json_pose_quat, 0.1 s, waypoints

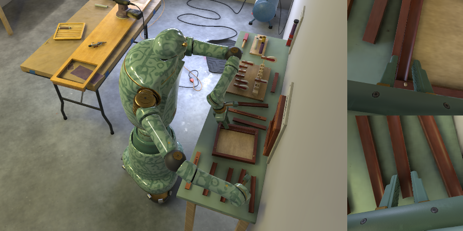R 606 -391 25, 2 45 -89, 100 -4 1, 23. L 467 2 42, 41 4 -91, 7 -100 -1, 28. Camera 534 -1089 1361, -21 61 -76, 94 33 0
{"right": {"position": [0.606, -0.391, 0.025], "rotation": [0.157, -0.702, -0.675, -0.167], "gripper": 0.023}, "left": {"position": [0.467, 0.002, 0.042], "rotation": [0.013, -0.977, -0.035, -0.211], "gripper": 0.028}}

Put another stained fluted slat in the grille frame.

{"right": {"position": [0.596, -0.375, 0.069], "rotation": [0.148, -0.734, -0.640, -0.172], "gripper": 0.013}, "left": {"position": [0.490, 0.023, 0.087], "rotation": [0.011, -0.977, -0.036, -0.209], "gripper": 0.031}}
